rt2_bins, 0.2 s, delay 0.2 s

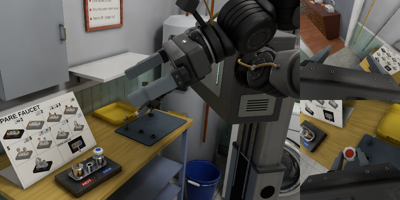R 304 -424 162, 65 -7 -75, -11 -99 0, 40. L 448 419 608, 87 -7 -48, -6 -100 4, 110. Base. Camera 509 860 758, -18 -91 -37, -98 19 2

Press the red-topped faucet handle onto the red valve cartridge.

0 155 156 126 127 128 140 185 128 128 128 128 128 128 0 128 128 128
